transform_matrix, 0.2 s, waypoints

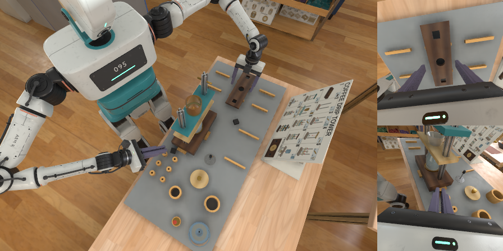R 366 -46 113, 20 79 -58, 98 -20 6, 7. L 341 504 73, 6 -16 -99, 94 35 0, 98. Base. Camera 668 -91 970, -34 22 -91, 64 77 -5
right matrix: 0.063 0.979 0.196 0.366 0.583 -0.195 0.788 -0.046 0.810 0.064 -0.583 0.113; gripper: 0.007
left matrix: -0.344 0.937 0.059 0.341 0.923 0.349 -0.160 0.504 -0.171 -0.001 -0.985 0.073; gripper: 0.098
base: 0.000 0.000 0.000

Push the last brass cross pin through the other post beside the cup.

right matrix: -0.020 0.956 0.293 0.370 0.558 -0.233 0.797 -0.041 0.830 0.179 -0.528 0.131; gripper: 0.000
left matrix: -0.342 0.938 0.064 0.341 0.924 0.348 -0.161 0.505 -0.173 0.004 -0.985 0.073
